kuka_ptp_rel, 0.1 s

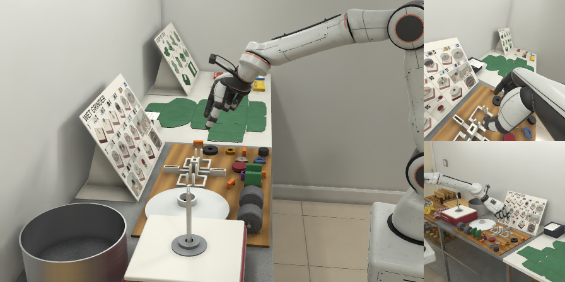R joints 13 11 104 -46 35 81, 710 -191 964, 39 15 -91, 37 -93 0, 44, tips 21 21 177, 21 112 178, 9 62 106, -14 57 94, -31 55 84. Torso joints 398. Base. Camera 266 1207 1541, 27 -87 -41, -95 -30 1

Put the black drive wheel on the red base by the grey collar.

PTP_REL {A1 1.54, A2 2.53, A3 -1.47, A4 -1.88, A5 -0.63, A6 2.65}
GRIP(44.8)
